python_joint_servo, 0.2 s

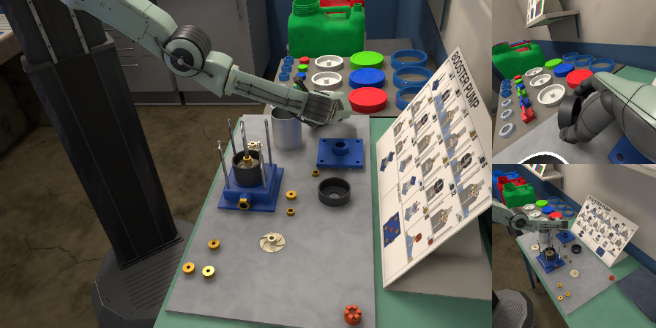R joints -51 43 25 61 -68 -43, 293 609 860, -70 6 -71, 8 100 0, 74, tips 20 11 149, 30 104 150, 8 104 150, -13 48 75. Torso joints 730. Base. Camera 1186 -53 1548, -73 31 -61, 48 87 -13
arm.servo_j([-0.895, 0.745, 0.439, 1.058, -1.178, -0.757])
arm.gripper.move(0.074)
arm.move_thumb(0.020, 0.011, 0.149)
arm.move_index(0.030, 0.104, 0.150)
arm.move_middle(0.008, 0.104, 0.150)
arm.move_ring(-0.013, 0.048, 0.075)
torso.move(0.730)
base.move(0.000, 0.000, 0.000)

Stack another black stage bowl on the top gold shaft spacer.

arm.servo_j([-0.906, 0.667, 0.636, 0.980, -1.203, -0.658])
arm.gripper.move(0.059)
arm.move_thumb(0.020, 0.031, 0.147)
arm.move_index(0.030, 0.094, 0.149)
arm.move_middle(0.008, 0.091, 0.148)
arm.move_ring(-0.013, 0.048, 0.072)
